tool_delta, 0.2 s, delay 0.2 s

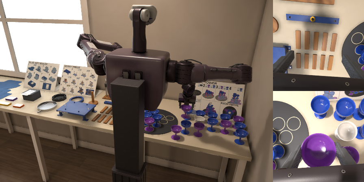R 348 693 1267, 11 91 39, 96 0 -27, 72. L -166 612 1559, 0 100 0, 94 0 -33, 110. Base. Camera 877, 0 41 91, 100 1 0

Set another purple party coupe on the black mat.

R536407508509500478492 L500499500 B500500500
